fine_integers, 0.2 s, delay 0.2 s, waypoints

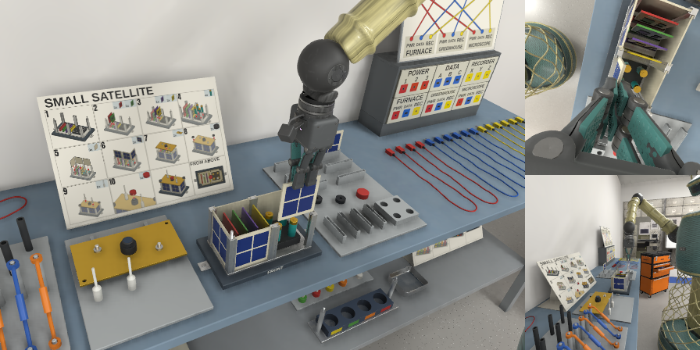R 626 -69 1025, 0 1 -100, 89 -46 0, 2. Camera 333 580 1518, 42 -70 -57, -82 -56 9
62626,-6909,102488,-26762,-16331,-87,209

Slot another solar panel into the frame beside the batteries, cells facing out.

62653,-6812,100864,-26848,-16398,78,1
